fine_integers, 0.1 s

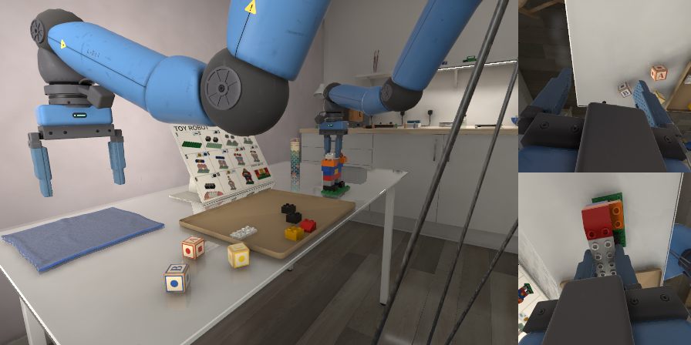R 544 -457 140, 1 0 -100, -99 -13 0, 30. L 509 373 182, 0 0 -100, 0 -100 0, 94. Base. Camera -17 485 276, 70 -69 -19, -70 -71 -3
54408,-45687,14007,-23580,20752,-105,3032,50861,37253,18232,31414,-1,-14,9400,0,0,0

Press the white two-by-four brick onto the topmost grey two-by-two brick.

54468,-45596,13873,-23518,20879,23,4132,50858,37248,18266,31416,0,-4,9400,-9,9,0
